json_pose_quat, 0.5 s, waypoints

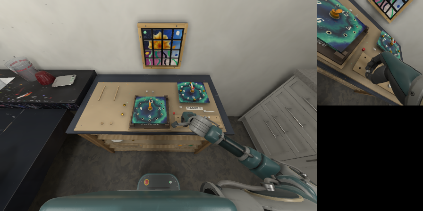R 422 -163 852, 1 0 -100, 100 0 1, 3, tips 16 37 124, 24 56 125, 6 54 125, -10 40 59, -21 40 53. Base. Head 0 54. Camera 125 -4 1455, 59 0 -81, 0 -100 0
{"arm": {"position": [0.422, -0.163, 0.852], "rotation": [0.003, 0.708, 0.707, 0.001], "gripper": 0.003, "thumb": [0.016, 0.037, 0.124], "index": [0.024, 0.056, 0.125], "middle": [0.006, 0.054, 0.125], "ring": [-0.010, 0.040, 0.059], "little": [-0.021, 0.040, 0.053]}, "base": [0.000, 0.000, 0.000], "head": [-0.001, 0.941]}

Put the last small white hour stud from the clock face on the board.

{"arm": {"position": [0.467, -0.142, 0.855], "gripper": 0.000, "thumb": [0.016, 0.048, 0.120], "index": [0.023, 0.050, 0.123], "middle": [0.006, 0.049, 0.123], "ring": [-0.011, 0.042, 0.056], "little": [-0.021, 0.041, 0.052]}}
